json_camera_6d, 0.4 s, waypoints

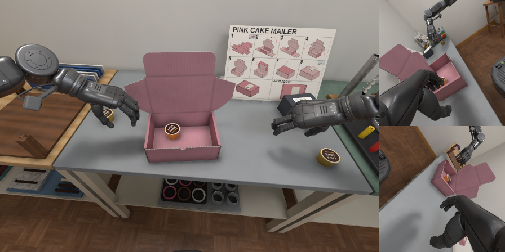R 306 17 503, 4 37 93, -99 -11 9, 76, tips 15 1 124, 23 92 125, 6 92 126, -10 40 66, -22 39 59. L -199 -9 500, 13 65 75, -99 15 4, 52, tips 15 -13 124, 21 -80 125, 4 -81 125, -13 -81 121, -27 -83 109. Base. Head -3 39. Camera 1265, 1 -67 -75
{"right": {"position": [0.306, 0.017, 0.503], "rotation": [-0.138, 0.921, -0.363, -0.990, -0.114, 0.088], "gripper": 0.076, "thumb": [0.015, 0.001, 0.124], "index": [0.023, 0.092, 0.125], "middle": [0.006, 0.092, 0.126], "ring": [-0.010, 0.040, 0.066], "little": [-0.022, 0.039, 0.059]}, "left": {"position": [-0.199, -0.009, 0.500], "rotation": [0.089, 0.745, -0.662, -0.988, 0.150, 0.036], "gripper": 0.052, "thumb": [0.015, -0.013, 0.124], "index": [0.021, -0.080, 0.125], "middle": [0.004, -0.081, 0.125], "ring": [-0.013, -0.081, 0.121], "little": [-0.027, -0.083, 0.109]}, "base": [0.000, 0.000, 0.000], "head": [-0.051, 0.679]}

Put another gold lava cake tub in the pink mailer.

{"right": {"position": [0.457, 0.069, 0.516], "rotation": [-0.199, 0.912, -0.359, -0.978, -0.160, 0.134], "gripper": 0.076, "thumb": [0.015, 0.002, 0.124], "index": [0.023, 0.092, 0.125], "middle": [0.006, 0.092, 0.125], "ring": [-0.010, 0.040, 0.066], "little": [-0.021, 0.039, 0.059]}, "left": {"position": [-0.199, -0.009, 0.500], "rotation": [0.089, 0.745, -0.662, -0.988, 0.150, 0.036], "gripper": 0.052, "thumb": [0.015, -0.014, 0.124], "index": [0.021, -0.080, 0.126], "middle": [0.004, -0.081, 0.125], "ring": [-0.012, -0.082, 0.122], "little": [-0.027, -0.083, 0.109]}, "base": [0.000, 0.000, 0.000], "head": [-0.052, 0.679]}
